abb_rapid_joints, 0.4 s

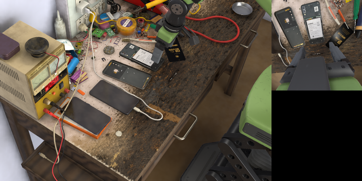R joints -14 47 -18 107 -14 17 6, 464 32 838, 18 1 -98, 5 -100 0, 84. Torso joints 193. Camera 51 882 1759, 33 -54 -77, -83 -56 4
MoveAbsJ [-14.4,46.7,-18.0,106.5,-13.8,17.2,5.9], vmax, fine, tool0;
g_MoveTo 84.4;
Set_torso [193.4];

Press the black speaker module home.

MoveAbsJ [-15.5,39.6,-18.9,112.2,-13.2,19.2,4.5], vmax, fine, tool0;
g_MoveTo 93.6;
